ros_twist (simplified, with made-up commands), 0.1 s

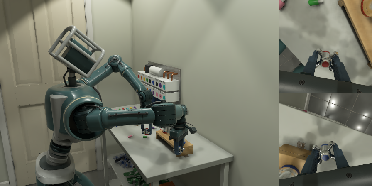R 491 -193 865, 0 0 -100, -85 -53 0, 34. L 412 28 895, 0 0 -100, 70 -71 0, 34. Base. Camera -88 -1172 1444, 35 91 -24, 93 -37 -3

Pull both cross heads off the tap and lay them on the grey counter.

right_twist: {linear: {x: -0.009, y: -0.011, z: -0.106}, angular: {x: 0.00, y: 0.00, z: 0.00}}
right_gripper: {position: 0.000}
left_twist: {linear: {x: -0.067, y: -0.024, z: -0.157}, angular: {x: 0.01, y: -0.02, z: 0.10}}
left_gripper: {position: 0.001}
cmd_vel: {linear: {x: 0.000, y: 0.000}, angular: {z: 0.00}}
